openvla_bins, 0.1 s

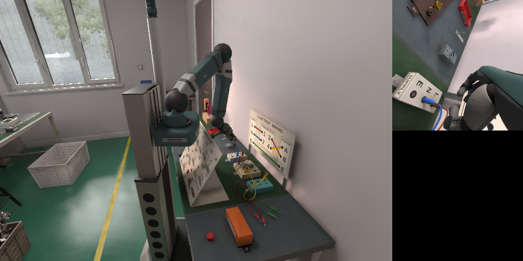R 258 84 1198, 61 79 11, 21 -29 93, 12, tips 18 28 106, 18 66 108, 6 44 75. Base. Camera 1491, -4 -91 -40

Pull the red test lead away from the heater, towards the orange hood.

126 121 115 110 117 132 33 128 128 128 128 128 128 128 128 128 128 128 128
